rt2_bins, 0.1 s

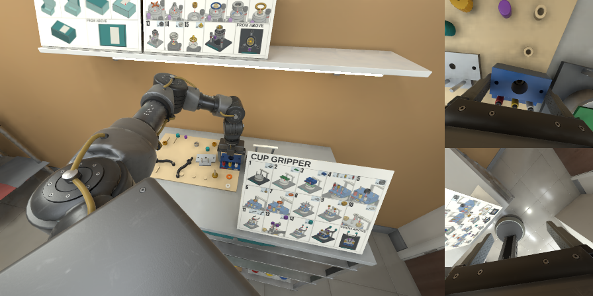R 528 -288 376, 0 0 -100, 0 -100 0, 110. L 533 400 29, 0 0 -100, 56 -83 0, 100. Base. Head 44 44. Camera 110 57 640, 52 49 -70, 69 -73 0

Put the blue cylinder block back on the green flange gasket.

0 128 128 128 128 128 128 0 128 128 132 128 128 128 47 128 128 128 128 128
